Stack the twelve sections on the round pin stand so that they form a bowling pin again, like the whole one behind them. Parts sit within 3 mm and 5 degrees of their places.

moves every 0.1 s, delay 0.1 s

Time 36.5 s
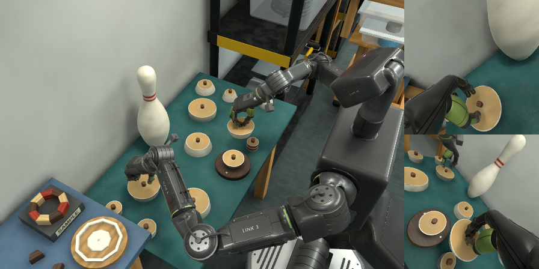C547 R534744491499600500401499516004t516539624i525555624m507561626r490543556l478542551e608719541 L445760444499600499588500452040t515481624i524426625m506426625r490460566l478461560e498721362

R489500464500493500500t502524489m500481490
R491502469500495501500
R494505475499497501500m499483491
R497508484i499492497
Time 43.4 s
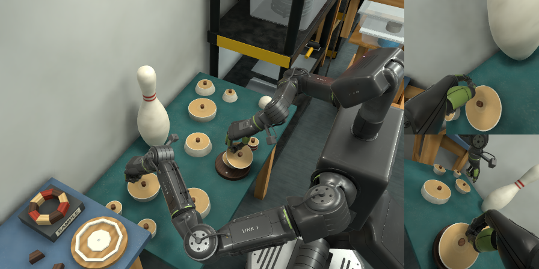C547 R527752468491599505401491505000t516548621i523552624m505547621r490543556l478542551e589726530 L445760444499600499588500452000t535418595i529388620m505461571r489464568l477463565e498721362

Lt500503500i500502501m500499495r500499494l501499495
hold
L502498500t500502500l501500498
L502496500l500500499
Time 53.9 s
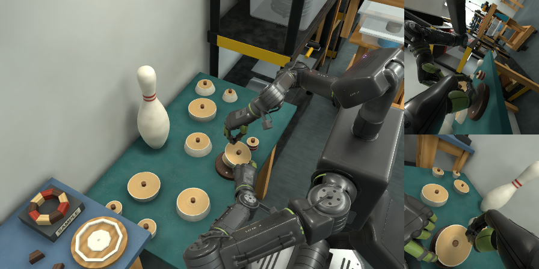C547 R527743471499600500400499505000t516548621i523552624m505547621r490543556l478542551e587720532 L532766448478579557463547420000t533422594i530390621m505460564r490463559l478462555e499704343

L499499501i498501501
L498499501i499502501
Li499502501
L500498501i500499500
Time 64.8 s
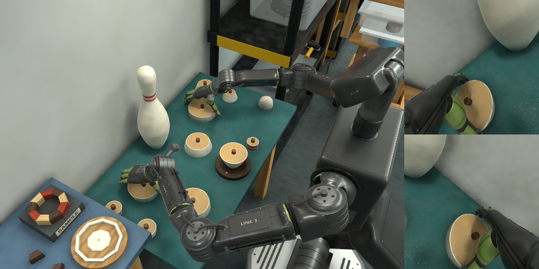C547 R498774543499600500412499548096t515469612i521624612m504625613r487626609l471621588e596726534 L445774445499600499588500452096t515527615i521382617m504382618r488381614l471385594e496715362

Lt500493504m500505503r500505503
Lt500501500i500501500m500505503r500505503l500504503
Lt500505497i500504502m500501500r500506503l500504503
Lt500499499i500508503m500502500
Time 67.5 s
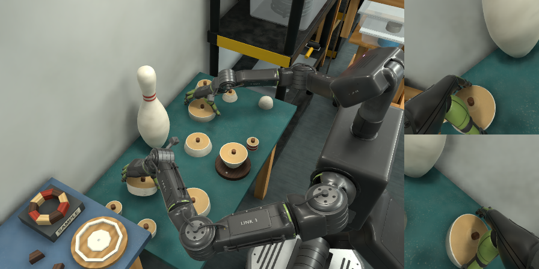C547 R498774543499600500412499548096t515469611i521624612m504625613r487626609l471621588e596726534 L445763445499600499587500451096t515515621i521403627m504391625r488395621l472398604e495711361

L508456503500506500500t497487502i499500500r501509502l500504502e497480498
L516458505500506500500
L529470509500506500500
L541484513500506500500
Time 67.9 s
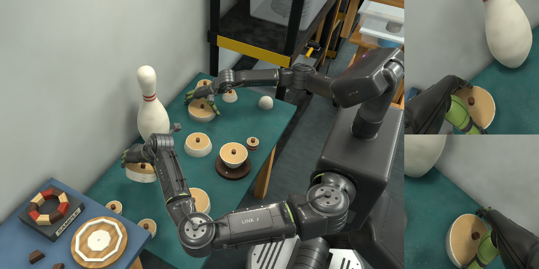C547 R498774543499600500412499548096t515469611i521624612m504625613r487626609l471621588e596726534 L448746446499600499583500444096t516514621i521404627m504391624r487395621l472401605e494704360

L546494514500506500500
L546498515500507500500t495488502
L546501516499507499500e499500508
L547501516499506499500
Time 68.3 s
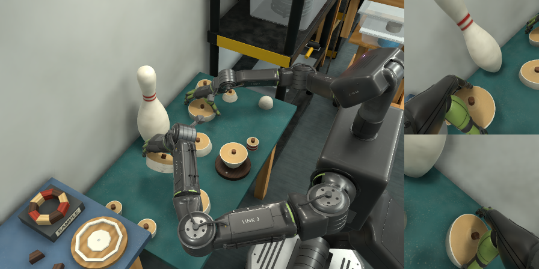C547 R498774543499600500412499548096t515469611i521624612m504625613r487626609l471621588e596726534 L467742452498600500577501436096t516514621i521404627m504391624r487395621l472402606e494703360

L546500515500506500500
L544500513500506500500t495488502i499499500m501518502r502510502
L544499512500507499500
L544499512500507500500e499499518
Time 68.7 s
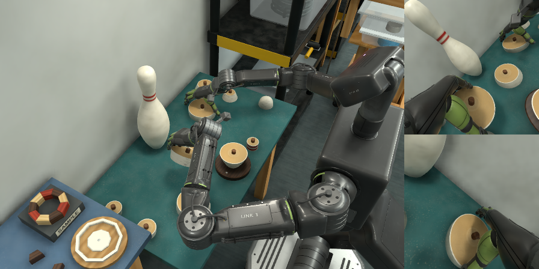C547 R498774543499600500412499548096t515469611i521624612m504625613r487626609l471621588e596725534 L487743459499600499570500429096t515514621i521405627m504391625r487396621l472402606e494704365

L543499512500506500500
L542498512500506499500
L540498511500506499500
L537499509500505500500
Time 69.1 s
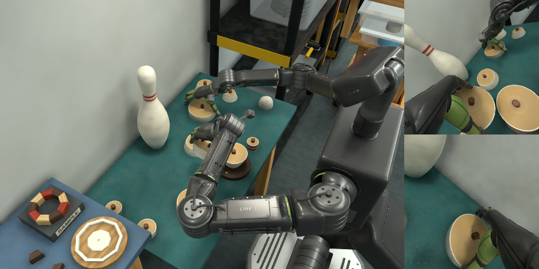C547 R498774543499600500412499548096t515469611i521624612m504625613r487626609l471621588e596725534 L506743464499600499563500422096t515515621i521405627m504391625r487396622l472402606e494704374

L534499509500504500500t496488502i499498499m501518501
L529499510500503500500
L523503508e503500520
L520509506i500496499m501519502
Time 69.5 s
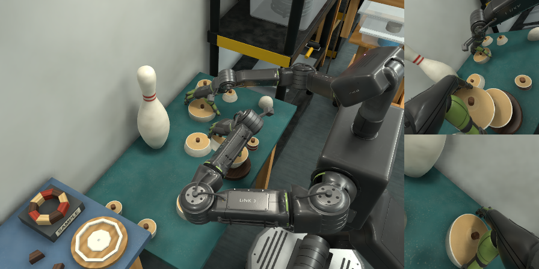C547 R498774543499600500412499548096t515469611i521624612m504625613r487626609l471621588e596725534 L520742469498600500558501419096t513514621i520406627m504391624r487395621l472402606e495705384

L514513503
L508513500t500490502r501511503l501494497
L504511498
L501510498t499490502i499499500m501514502l501499499
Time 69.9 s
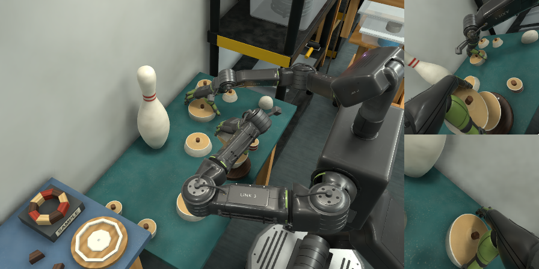C547 R498774543499600500412499548096t515469611i521624612m504625613r487626609l471621588e596726534 L526745471498600500558501419096t514513621i521404627m504394625r488395621l471399604e496706389

Lm501511501r502509502l501505503
L499508497
L499508497499500499500t495489502l500502501
Ll501505502
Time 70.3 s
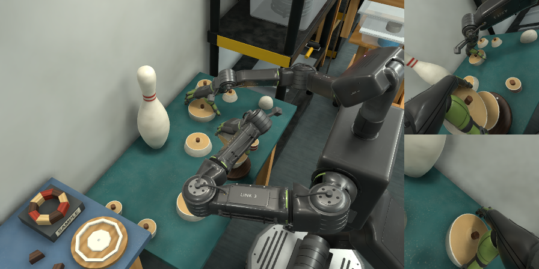C547 R498774543499600500412499548096t515469611i521624612m504625613r487626609l471621588e596726534 L526745471498600500558501418096t517514621i521403627m504397626r487397622l471396603e496706389

L500507497m501509501l501507504
Lt493488502l502509504
L500505497
L500504497t492488502l502505503
L500502497l501499500
L501501498
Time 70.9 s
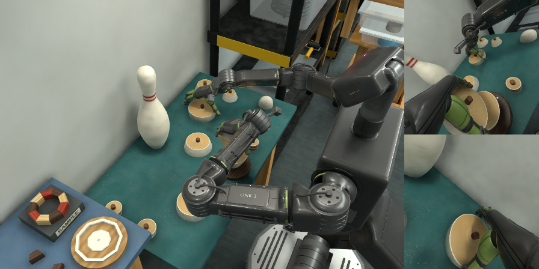C547 R498774543499600500412499548096t515469611i521624612m504625613r487626609l471621588e596726534 L526745471499600500558500418096t518514621i521403627m504397626r487398622l471399604e496706389

L500500498l502503501
L500498498l502506503
L500497498
Ll501503501
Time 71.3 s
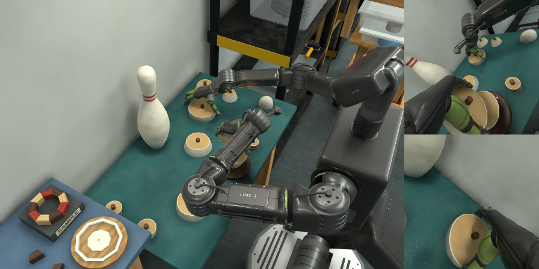C547 R498774543499600500412499548096t515469611i521624612m504625613r487626609l471621588e596726534 L527745471499600499558500418096t517514621i521403627m504397626r487397622l472398604e496706389

L499497499t492488502r502507501l501507503
hold
L500498499l501500500
Lt504486502i500507501m499501499r499497499l500493497
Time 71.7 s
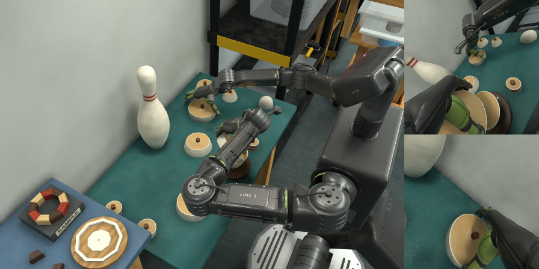C547 R498774543499600500412499548096t515469611i521624612m504625613r487626609l471621588e596726534 L526744471499600499558500418086t510505623i520403627m505404626r489404623l472404606e496706389

Lt506506500i501494498m499492498r498493498l500494497
Lt505508500m499491499r499493499l500498499
hold
Lm500498500r500498500
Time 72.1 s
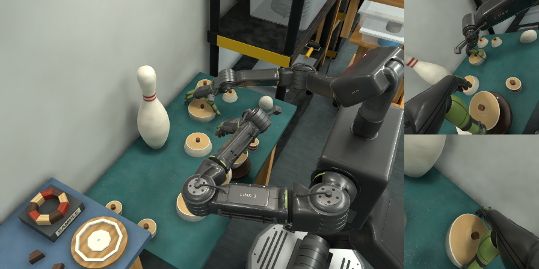C547 R498774543499600500412499548096t515469611i521624612m504625613r487626609l471621588e596726534 L526744471499600499558500418095t515508624i521399625m504398625r488397622l472398603e496706389

Li500499500
Ll500499500
hold
Li499500500m500510500r500504500
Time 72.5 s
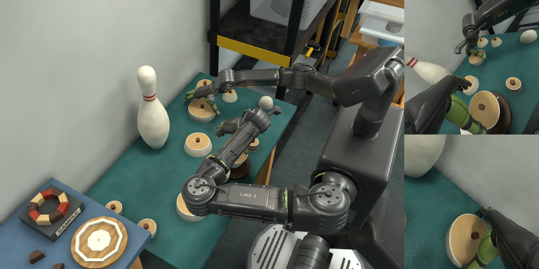C547 R498774543499600500412499548096t515469611i521624612m504625613r487626609l471621588e596726534 L526744471499600499558500418096t515509624i521397625m504397625r488396622l472397603e496706389

Lt500501500i497499500m500534492r500523498l501512505
Lt500502500i495498499m501553470r501556478l504542502
Lt500503499i495498499m502547455r502558453l507560479
Lm502525462r503537448l505549454
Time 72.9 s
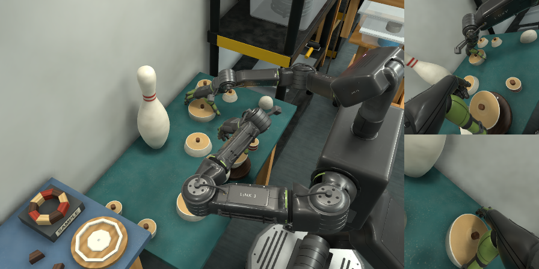C547 R498774543499600500412499548096t515469611i521624612m504625613r487626609l471621588e596726534 L526744471499600499558500418077t515511623i517396625m505442607r488438612l475427611e496706389

Lm501507480r501511469l502521456
Lm501502493r501501491l500501477
Lm500500495r500500498l500498493
L500498499t500486502i500507502m500500496r500499496l501499496
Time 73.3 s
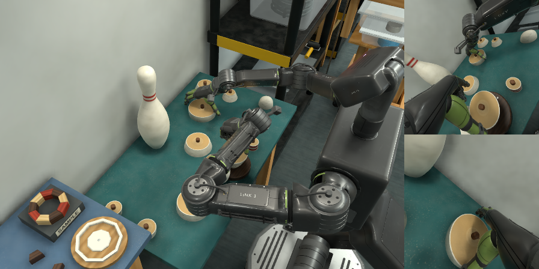C547 R498774543499600500412499548096t515469611i521624612m504625613r487626609l471621588e596726534 L526744471499600499558500418072t515513623i515394624m506457577r490461570l478461563e496706389

L500497498t500482502i500511502
R501497499 L499495497i500511501
R501496499 L498491495t500489500i500512500
R500494499 L495486492t500489500i500510500
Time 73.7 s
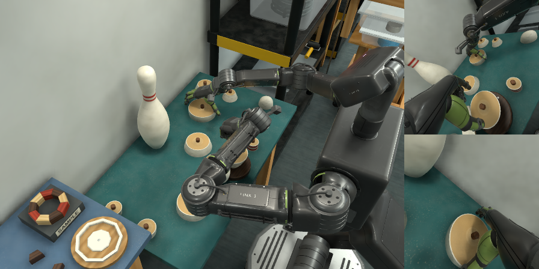C547 R498773543499600500412499548096t515469611i521624612m504625613r487626609l471621588e596726534 L526743471499600499558500418050t515496625i515406626m506456574r490460566l479461560e496705389

R499493499 L491484488502499499500t500488500i500512500
R499492499 L486484483504498497500t500495500i500511500
R500491499 L483488478506497493500t500497500i500505500
R501490499 L481493476509496490500t500498500i500505500
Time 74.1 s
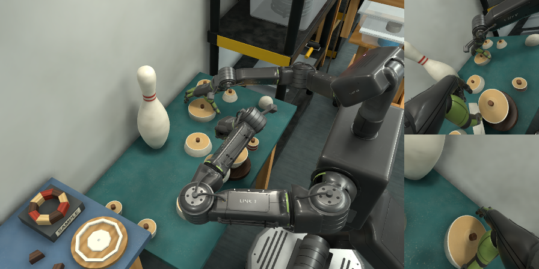C547 R498771543499600500412499548096t515469611i521624612m504625613r487626609l471621588e596725535 L521737465503600503560501420032t515485625i515420626m506456574r490460566l479461560e494703381

R501490500 L479497475510495489500
R501491500 L478500475510494489500t500500499
R501491500 L477501475511494490500t501493499i501509499m500500499r500500498l500500499
R501491500 L478500475511494490500t500499500i500501500m500500501r500499500l500500499e514505449
